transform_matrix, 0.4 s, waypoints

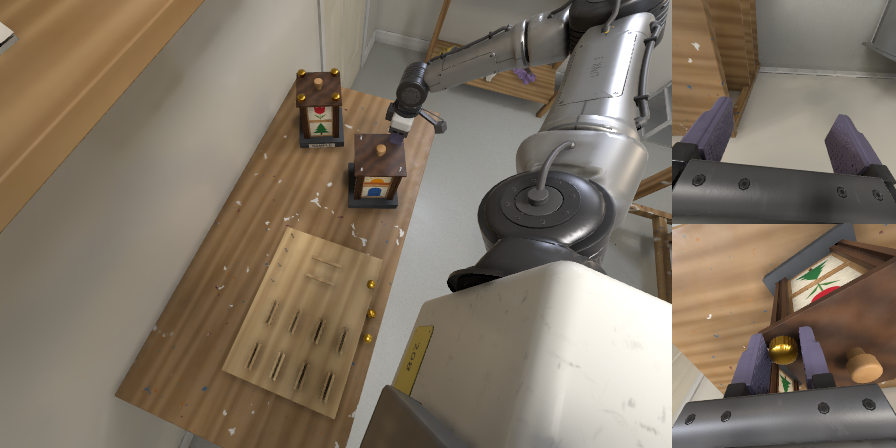R 270 -608 218, 0 0 -100, -9 100 0, 32. L 279 518 287, 0 0 -100, 0 100 0, 94. Base. Head -62 68. Camera 186 -50 854, 17 -33 -93, -89 -46 0
right matrix: -0.996 -0.089 0.003 0.270 -0.089 0.996 0.001 -0.608 -0.004 0.001 -1.000 0.218; gripper: 0.032
left matrix: -1.000 0.000 0.000 0.279 0.000 1.000 0.000 0.518 0.000 0.000 -1.000 0.287; gripper: 0.094
base: 0.000 0.000 0.000
head: -1.088 1.195

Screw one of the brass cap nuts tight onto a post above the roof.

right matrix: -0.589 -0.808 0.006 0.270 -0.808 0.589 -0.003 -0.608 -0.001 -0.007 -1.000 0.218
left matrix: -1.000 0.000 0.000 0.278 0.000 1.000 0.000 0.517 0.000 0.000 -1.000 0.287
base: 0.000 0.000 -0.001
